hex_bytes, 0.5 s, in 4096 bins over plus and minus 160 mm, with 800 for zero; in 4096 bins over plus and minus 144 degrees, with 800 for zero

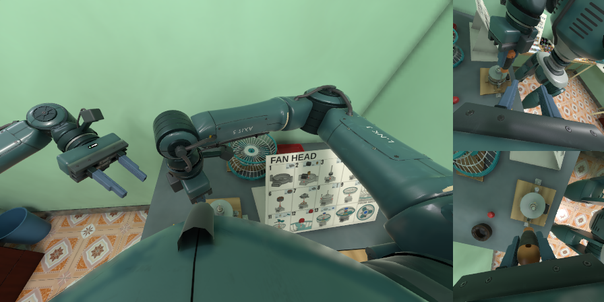R -75 370 184, 3 100 2, 52 0 -85, 33. L -212 299 173, 76 48 -45, -38 -24 -89, 42. Base. Head -8 48. Camera 1371, 0 74 67, 100 0 0

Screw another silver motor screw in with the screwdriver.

80680A8027EB7F5B96FF08008008008008008009DE800800800800800
